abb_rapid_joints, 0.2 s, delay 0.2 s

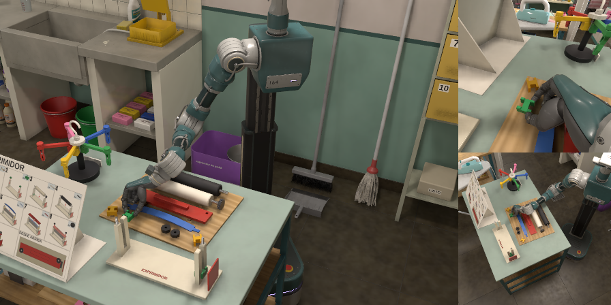R joints -13 26 26 102 -16 -87 121, 332 -585 30, 41 -33 -85, -65 -76 -1, 13, tips 15 26 124, 16 65 125, 6 44 69, -10 40 61, -21 40 56. Torso joints 815. Base. Camera 1717 -585 1171, -81 20 -55, 23 97 2
MoveAbsJ [-13.3,25.9,26.3,101.6,-16.2,-86.6,121.3], vmax, fine, tool0;
g_MoveTo 12.7;
Set_thumb [15.3,26.4,123.8];
Set_index [16.1,64.6,125.2];
Set_middle [6.4,43.5,69.1];
Set_ring [-9.9,39.9,61.5];
Set_little [-20.7,39.5,55.9];
Set_torso [815.0];
Set_base [0.0,0.0,0.0];

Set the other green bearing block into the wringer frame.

MoveAbsJ [-13.3,26.3,27.4,103.8,-15.3,-88.4,119.9], vmax, fine, tool0;
g_MoveTo 0.0;
Set_thumb [16.2,36.6,121.3];
Set_index [17.3,54.4,122.6];
Set_middle [6.4,43.5,65.2];
Set_ring [-9.9,40.9,57.8];
Set_little [-20.9,39.9,53.3];
Set_base [0.0,0.1,0.0];
